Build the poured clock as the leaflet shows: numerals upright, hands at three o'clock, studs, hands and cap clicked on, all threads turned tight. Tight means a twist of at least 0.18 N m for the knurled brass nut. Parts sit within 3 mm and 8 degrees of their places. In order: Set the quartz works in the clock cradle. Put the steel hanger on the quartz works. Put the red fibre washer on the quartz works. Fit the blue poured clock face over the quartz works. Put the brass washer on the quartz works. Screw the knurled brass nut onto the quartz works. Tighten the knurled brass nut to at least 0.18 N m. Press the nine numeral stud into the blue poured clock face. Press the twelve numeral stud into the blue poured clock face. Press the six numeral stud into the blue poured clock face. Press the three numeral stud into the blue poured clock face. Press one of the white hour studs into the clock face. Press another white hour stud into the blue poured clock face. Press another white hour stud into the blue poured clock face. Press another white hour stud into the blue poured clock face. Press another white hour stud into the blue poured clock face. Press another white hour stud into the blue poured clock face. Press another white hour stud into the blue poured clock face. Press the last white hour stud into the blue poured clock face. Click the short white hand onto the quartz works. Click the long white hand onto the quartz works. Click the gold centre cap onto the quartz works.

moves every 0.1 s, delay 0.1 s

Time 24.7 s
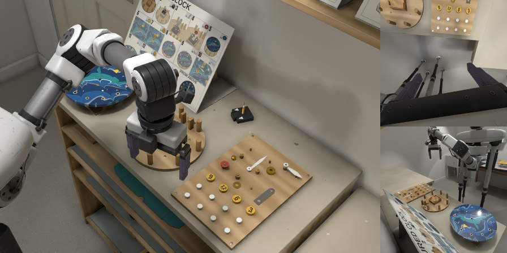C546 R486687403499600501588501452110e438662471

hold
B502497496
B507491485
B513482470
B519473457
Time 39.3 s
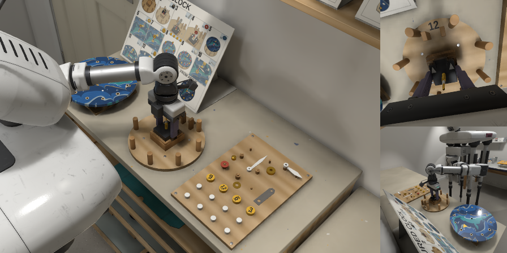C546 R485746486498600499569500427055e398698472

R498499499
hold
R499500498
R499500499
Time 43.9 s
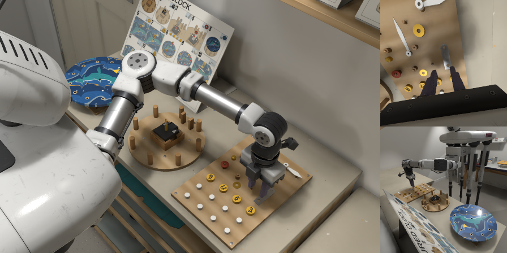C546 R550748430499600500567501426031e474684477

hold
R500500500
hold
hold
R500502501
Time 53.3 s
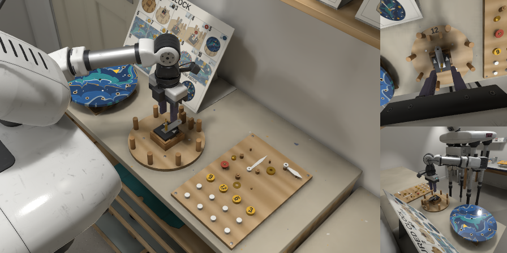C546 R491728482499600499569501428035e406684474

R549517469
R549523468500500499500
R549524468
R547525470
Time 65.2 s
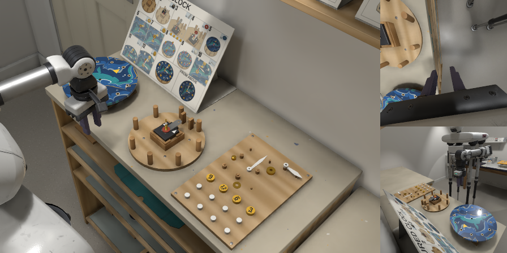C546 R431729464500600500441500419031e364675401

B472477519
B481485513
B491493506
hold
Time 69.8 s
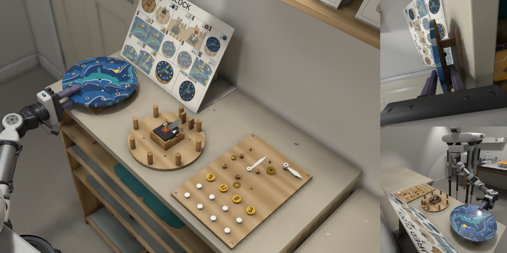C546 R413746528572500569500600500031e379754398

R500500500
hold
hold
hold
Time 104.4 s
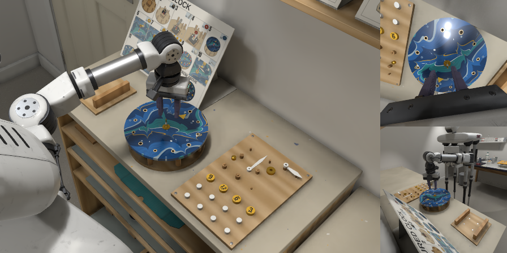C546 R492725482500600500401500515036e416683436

R560511478499483501500
R560514478500482500500
R560515477501482500500
R560516477500483500500
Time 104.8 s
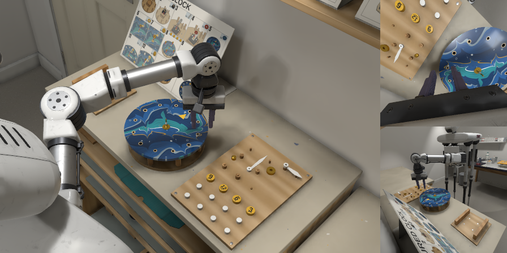C546 R517731472499600500401499488036e434683440

R560516477500483499500
R559516477500483499500
R559515478500483500500
R558517478500483500500e554512496
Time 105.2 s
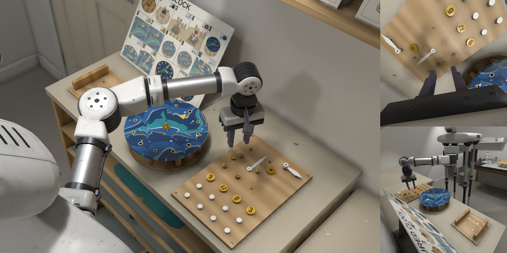C546 R543738462499600499407499464036e457684440

R554520480501482499500e548514494
R543523484501483499500e539512493
R524522491500485499500
R508519497500489500500
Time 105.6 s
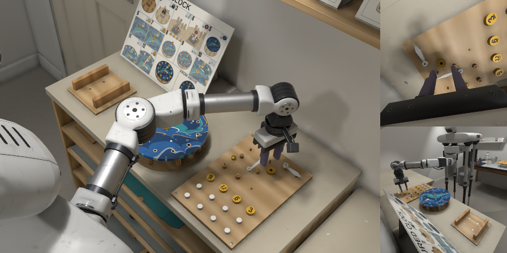C546 R561747455499600499419499442036e473690438

R500510500500494500500
hold
hold
hold
R500507500501496500500
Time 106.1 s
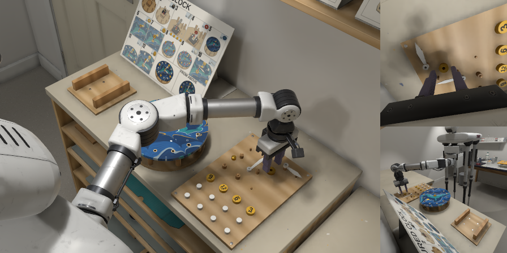C546 R561749455499600500422499438036e473691438

R500513499501491499500
R500514499
R499510501500498500477
hold
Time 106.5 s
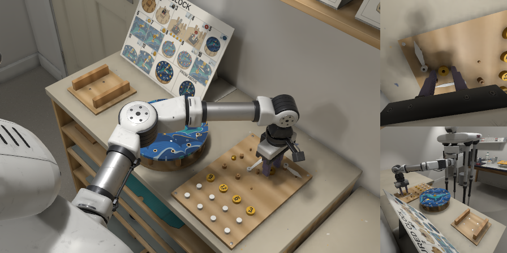C546 R561754455500600500427500432036e473693439

R500501500
hold
hold
hold
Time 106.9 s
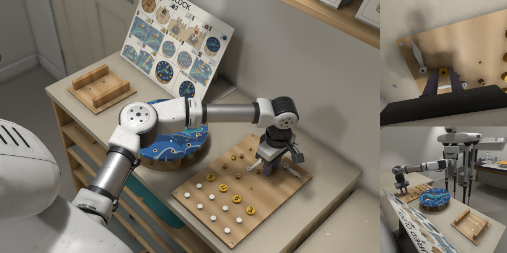C546 R561755455500600500427500432025e473693439

R500498500
R500490500
R497482501500499500500
R481479508500494500500
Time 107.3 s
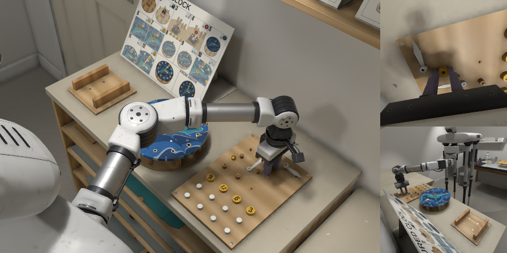C546 R561752455500600500427500432025e472691438

R462481515500488500500
R448483521500483500500
R443484523499481500500
R441484523499480500500
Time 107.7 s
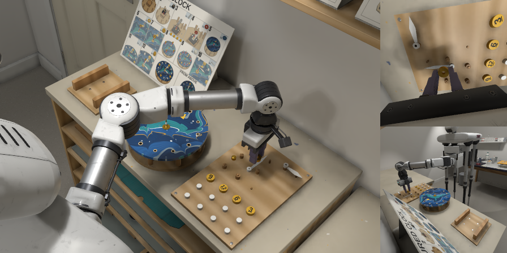C546 R544744462500600501442501419025e453685441

R441485523499480500500
R441485523500480501500
R442485523500480501500
R442484523500480500500e457493491
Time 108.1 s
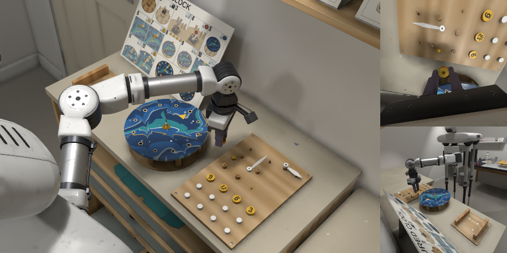C546 R519738472500600501468501405025e432680439

R442485524499479500500
R443488523499479500500
R448490521500480500500
R461494515500483500500
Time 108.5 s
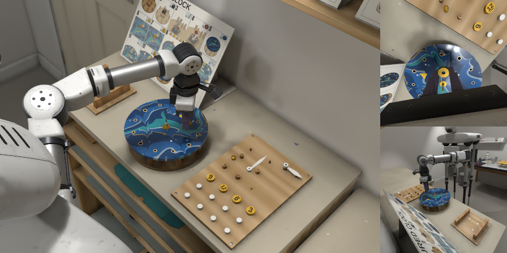C546 R494732482500600500499500400025e416677434

R475499510500486501500
R488501505500492501500
hold
R500500500
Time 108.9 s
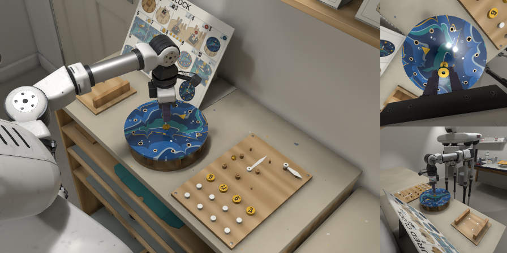C546 R485731485500600500515500401025e412676432

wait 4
R501500500
hold
hold
hold
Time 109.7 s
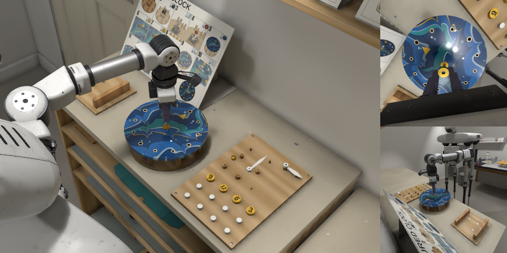C546 R485731485500600500515500401025e413676433

R499501500
R498502499
R498504499
R499505499
R500506499
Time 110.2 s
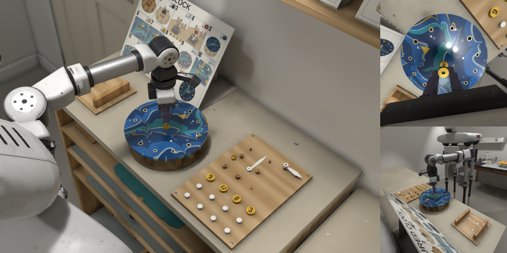C546 R485733485500600500515500401025e412677432

R500506500
R500506500
R500505500
R500505500
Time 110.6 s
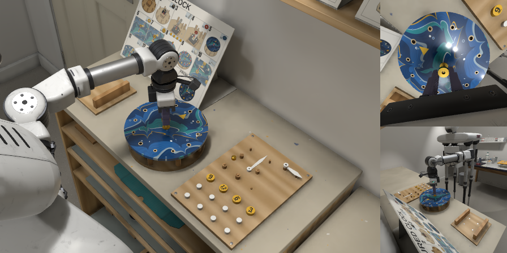C546 R485735485500600500515500401025e412678433

R500505500
R500506500
R500506500
R499506500
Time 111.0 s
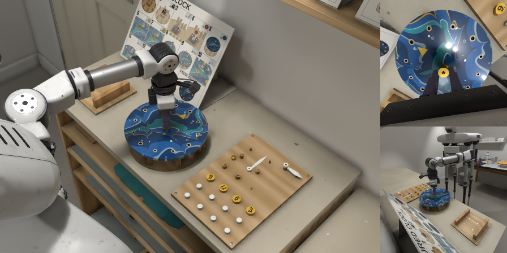C546 R485738485500600500515500401025e411679433

R499506500
R500506500
R500500500
hold
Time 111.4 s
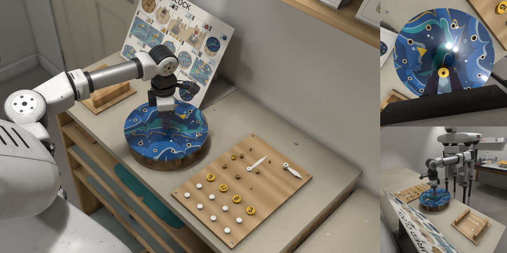C546 R485738485500600500515500401025e411679433

hold
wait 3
R501501500
R501502500
R501502500
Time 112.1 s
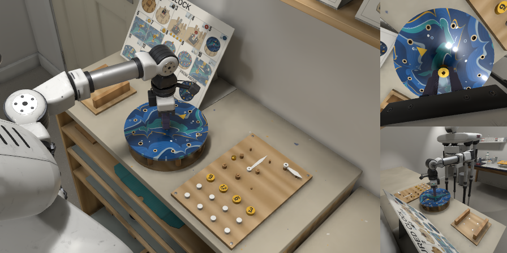C546 R485739485500600500515500401025e411680433

hold
R500500501
hold
R499500501
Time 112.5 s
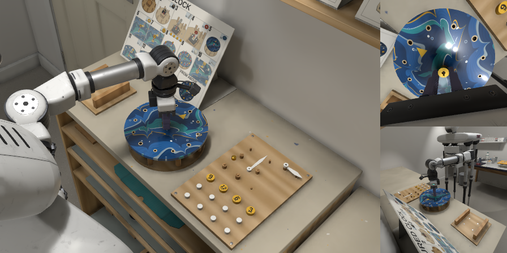C546 R485739485500600500515500401025e411680433

hold
R499499499
hold
R500500499
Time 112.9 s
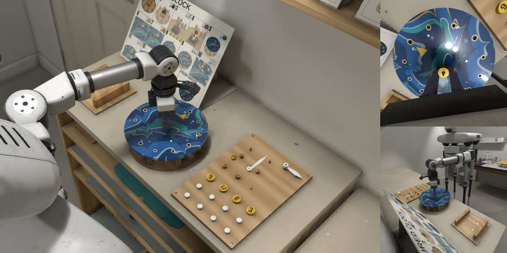C546 R485739485500600500515500401025e411680433

R501500499
hold
R501500500
hold
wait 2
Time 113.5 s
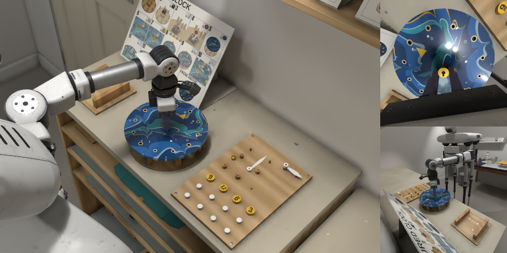C546 R485739485500600500515500401025e411680433

R500501500
R500504500
R500506500
R500505500
R500500500
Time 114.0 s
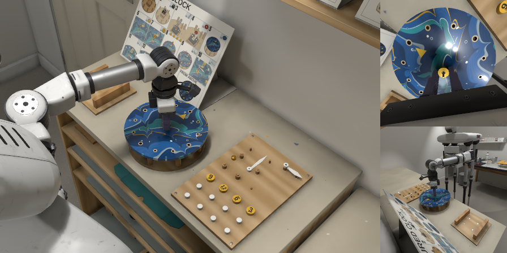C546 R485740485500600500515500401025e411680433

hold
hold
hold
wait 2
R500500500500522501500
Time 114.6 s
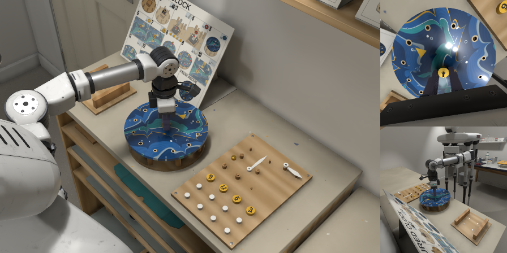C546 R485740485500600500515500401025e411680433

R500500501500544501500
R500500501499553500500
R500500500499554500500
R500500500500554500500
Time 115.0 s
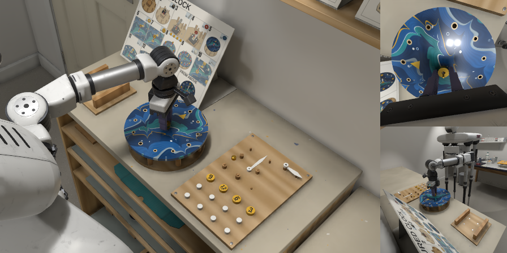C546 R485740485499600500447499415025e411683434

R501500500500554500500
R501500500500554500500
R501500500500554500500
R500500500500555500500
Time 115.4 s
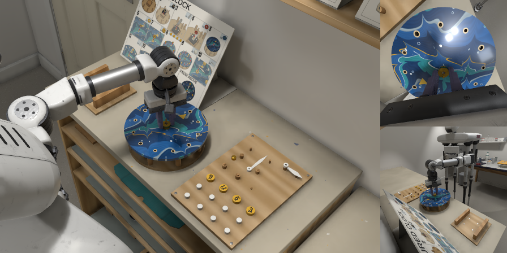C546 R485740485499600500402499479025e411687435

R500500500500555500500
R500500500500554500500
R501500499500554501500e502510503
R501500499500554501500
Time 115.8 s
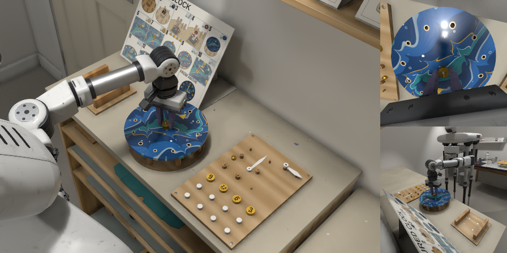C546 R485740485499600500417499556025e411690436

R500501499499554500500
R500501500499554500500
R500500500500554500500
R500500499500554500500
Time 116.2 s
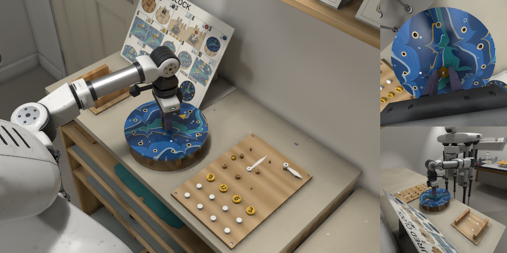C546 R485740485499600500483500598025e411693436

R500500499500554500500
R500501499500555500500
R500501499500555500500
R500501499500554500500
